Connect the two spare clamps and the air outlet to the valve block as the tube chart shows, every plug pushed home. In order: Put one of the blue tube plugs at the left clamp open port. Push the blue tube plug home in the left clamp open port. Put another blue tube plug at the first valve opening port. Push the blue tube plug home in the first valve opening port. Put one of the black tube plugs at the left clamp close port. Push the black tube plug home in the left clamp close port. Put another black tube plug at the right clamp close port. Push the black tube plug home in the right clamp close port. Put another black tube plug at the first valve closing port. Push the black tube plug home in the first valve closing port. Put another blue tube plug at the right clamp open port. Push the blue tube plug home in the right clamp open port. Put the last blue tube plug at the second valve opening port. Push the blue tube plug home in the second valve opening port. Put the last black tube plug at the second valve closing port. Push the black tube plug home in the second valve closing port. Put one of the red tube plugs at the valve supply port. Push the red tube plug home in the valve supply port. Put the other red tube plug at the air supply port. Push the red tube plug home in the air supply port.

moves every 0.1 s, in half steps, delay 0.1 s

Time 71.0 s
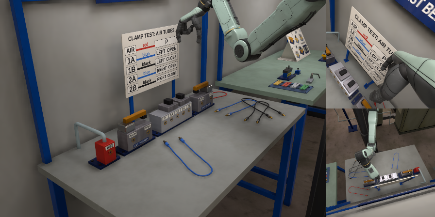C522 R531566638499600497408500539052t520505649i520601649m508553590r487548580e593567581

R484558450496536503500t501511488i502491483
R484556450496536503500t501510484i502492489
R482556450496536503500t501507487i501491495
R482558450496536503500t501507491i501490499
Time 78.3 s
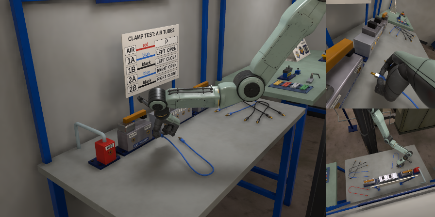C522 R495656548471595512570512571001t523541629i525567631m508555575r487552567e577587515

hold
R493504507495494495500
R485508517492490487500
R479506522489486484500t501509496i501493496
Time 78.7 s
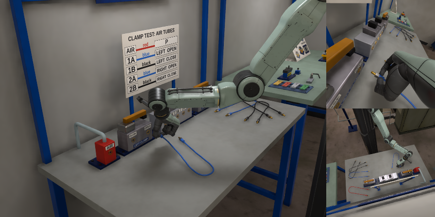C522 R494656549473596510569512572001t523541629i525567631m508555575r487552567e576586516

R479506520489486486500t502510495i502491495m500499500
R481502517494490491500t502512494i502490494
R484498515497496494500t502514493i502488493
R488498512t502515492i502487492
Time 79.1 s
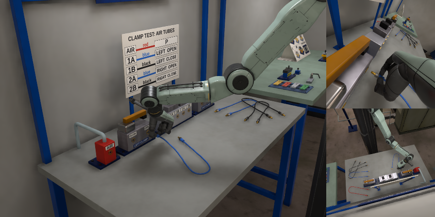C522 R490658553482598502563510577000t524541628i525567631m508554576r487552567e568580519

R487500510t501511495i502491495
R487500510t501508497i501494497
R487498510
R489498508
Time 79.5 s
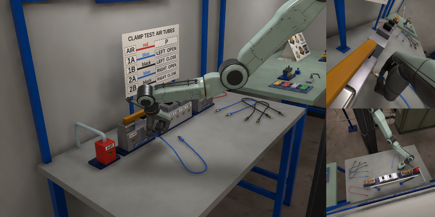C522 R487658555483599501563510577000t523542629i525567631m508554575r487552567e563576520

R491498508
R491498508t502509496i502492496
Rt503511495i502490495
Rt503512494i502489494
